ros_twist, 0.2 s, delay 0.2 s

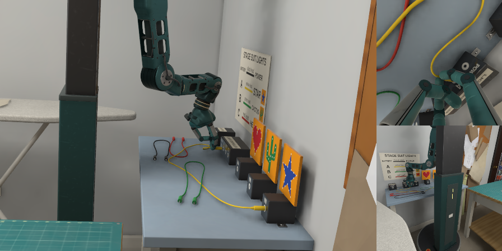R 359 182 35, 37 -2 -93, 93 -5 37, 16, tips 0 30 105, 8 5 149, -8 5 149. Base. Camera -55 -1554 491, 18 96 -21, 98 -17 7

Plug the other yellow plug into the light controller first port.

twist: {linear: {x: 0.039, y: -0.005, z: 0.003}, angular: {x: 0.00, y: 0.00, z: 0.00}}
gripper: {position: 0.013}
thumb: {thumb_x: 0.000, thumb_y: 0.000, thumb_z: 0.000}
index: {index_x: 0.000, index_y: 0.000, index_z: 0.000}
middle: {middle_x: 0.000, middle_y: 0.000, middle_z: 0.000}
cmd_vel: {linear: {x: 0.000, y: 0.000}, angular: {z: 0.00}}
